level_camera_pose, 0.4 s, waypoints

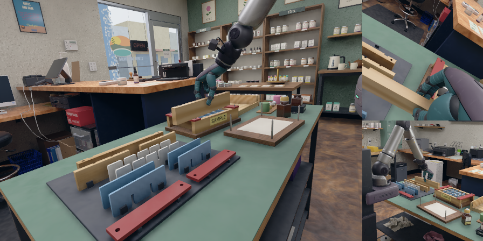R 76 124 703, -10 99 -10, -72 0 70, 14, tips 15 33 124, 24 61 125, 6 62 125, -10 43 57, -21 41 54. Base. Camera 291, -2 26 97, 100 8 0
R519531426490599490428500570014t500500500i500500500m500500500r500500500l500500500 B500500500

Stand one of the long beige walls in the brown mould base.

R560531434490599490429501571000t501511497i499494498m500495498r499499499l501500500
